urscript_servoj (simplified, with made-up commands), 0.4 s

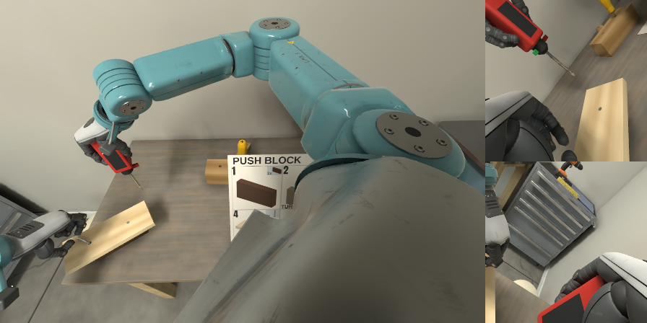R joints 97 46 -95 113 59 -59 52, 518 -137 278, 7 1 -100, 91 41 7, 29, tips -11 24 119, 22 62 124, 7 72 126. L joints 76 30 -90 88 79 -37 -12, 516 30 148, 10 -7 -99, -37 92 -10, 3, tips 18 -33 105, 19 -58 106, 6 -43 73. Torso joints 375. Base. Head -55 49. Camera 91 -64 628, 37 -54 -76, -82 -57 0
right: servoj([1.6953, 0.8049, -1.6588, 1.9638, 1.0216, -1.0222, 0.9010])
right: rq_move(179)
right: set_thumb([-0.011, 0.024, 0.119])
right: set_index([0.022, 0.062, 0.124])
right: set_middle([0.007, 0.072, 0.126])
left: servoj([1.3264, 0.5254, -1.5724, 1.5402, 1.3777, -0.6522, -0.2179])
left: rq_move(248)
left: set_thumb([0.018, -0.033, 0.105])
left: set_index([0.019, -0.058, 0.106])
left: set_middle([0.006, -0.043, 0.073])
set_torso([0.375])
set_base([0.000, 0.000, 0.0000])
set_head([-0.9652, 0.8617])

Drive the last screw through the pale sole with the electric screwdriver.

right: servoj([1.6993, 0.8031, -1.6565, 1.9670, 1.0243, -1.0280, 0.9030])
right: rq_move(219)
right: set_thumb([0.011, 0.070, 0.101])
right: set_index([0.020, 0.036, 0.111])
right: set_middle([0.005, 0.052, 0.118])
left: servoj([1.3282, 0.3507, -1.5290, 1.1426, 1.7337, -0.8464, -0.7273])
left: rq_move(235)
left: set_thumb([0.017, -0.031, 0.107])
left: set_index([0.017, -0.063, 0.108])
left: set_middle([0.006, -0.044, 0.074])
